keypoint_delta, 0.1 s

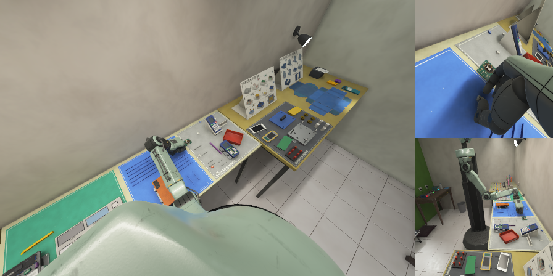R -202 796 514, 0 100 0, 66 0 75, 5, tips 22 39 128, 24 74 131, 8 53 89, -14 49 80. Base. Head 40 52. Camera 805, 0 78 62, 100 0 0

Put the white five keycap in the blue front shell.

R500505501497500497503500504t500500501i500499500m500500500r500500499 B500500500
